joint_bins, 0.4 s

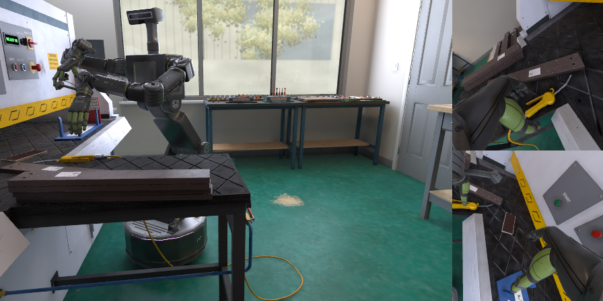R joints 111 66 -85 136 78 -91 74, 387 -227 288, -1 0 -100, 100 -9 -1, 96, tips 15 -12 123, 24 105 124, 6 106 125, -10 40 66, -22 39 60. L joints 69 13 -70 86 30 -105 99, 566 48 129, 6 -8 -99, -78 -62 1, 66, tips 15 -6 125, 21 -88 126, 4 -88 125, -12 -88 122, -28 -90 109. Torso joints 394. Base. Camera 1320 1182 359, -84 -47 -26, -49 87 0

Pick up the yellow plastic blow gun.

128 128 128 128 128 128 128 255 128 128 128 128 128 128 128 128 128 128 128 128 128 128 128 118 136 125 125 122 143 126 176 128 128 128 128 128 128 128 128 128 128 128 128 128 128 128 128 128 128 128
